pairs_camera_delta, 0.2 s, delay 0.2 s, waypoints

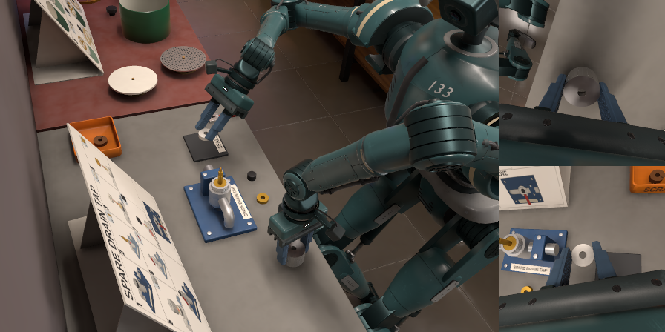R -100 -83 1280, -57 79 21, -59 -58 57, 33. L 90 177 1140, -4 73 68, -82 36 -44, 48. Base. Camera 1715, 6 -73 -68

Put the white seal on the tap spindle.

R: position x=+25 y=+21 z=-92 rotation rx=+0.3 ry=-3.6 rz=-3.4 grip=-33 | L: position x=+0 y=-1 z=+0 rotation rx=+0.1 ry=+0.0 rz=+0.8 grip=-10 | base forward=+0 left=+0 turn_left=+0.0
